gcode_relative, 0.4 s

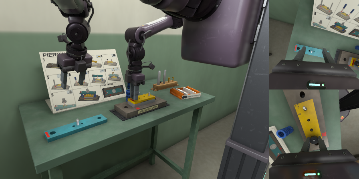R 381 69 78, 0 0 -100, -96 28 0, 28. L 437 347 182, 34 2 -94, 7 -100 1, 60. Base. Camera -177 614 391, 67 -66 -34, -69 -72 4

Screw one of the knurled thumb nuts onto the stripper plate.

T1 G91 G1 X0.6 Y-0.2 Z-0.1 A-0.1 B-0.1 C-40.0 S37.7
